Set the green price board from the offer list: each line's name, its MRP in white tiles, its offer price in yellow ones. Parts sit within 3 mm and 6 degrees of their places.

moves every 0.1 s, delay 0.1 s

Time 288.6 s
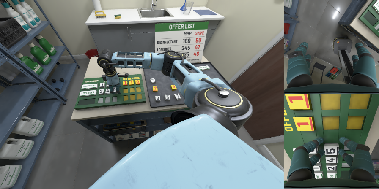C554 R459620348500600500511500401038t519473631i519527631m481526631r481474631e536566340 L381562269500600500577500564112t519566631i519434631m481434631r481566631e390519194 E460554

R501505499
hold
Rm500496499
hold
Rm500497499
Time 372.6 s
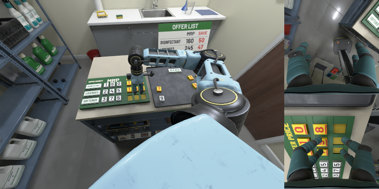C554 R499613345499600500513500401046t519469631i519531631m481531631r481469631e578559332 L380562270500600500577500564112t519566631i519434631m481434631r481566631e390520194 E460554

R562499523
R562499523500499499500
R562499523500498500500
R562500522
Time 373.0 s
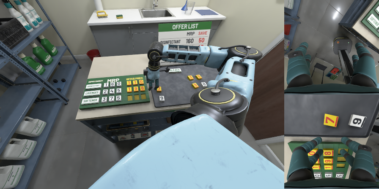C554 R521613353499600500515500401046t519469631i519531631m481531631r481469631e592549321 L380562270500600500577500564112t519566631i519434631m481434631r481566631e390520194 E460554

R563500522500498499500
R563499522e519483473
R562499523500499499500
R561499523501499500500
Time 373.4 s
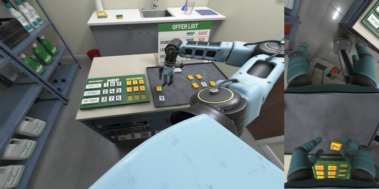C554 R543613361499600500517500401046t519469631i519531631m481531631r481469631e600542310 L380562270500600500577500564112t519566631i519434631m481434631r481566631e390520195 E460554

R562500523
R562500522501498499500
R562499522500498499500
R561500522
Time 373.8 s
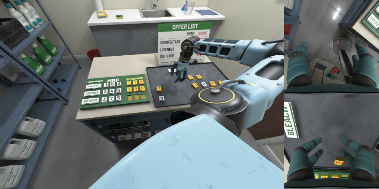C554 R565613370499600500519500402046t519469631i519531631m481531631r481469631e602539305 L380562270500600500577500564112t519566631i519434631m481434631r481566631e390520195 E460554

R562501522
R561503522501499499500e499506504
R556508520e498510507
R548513517501499499500
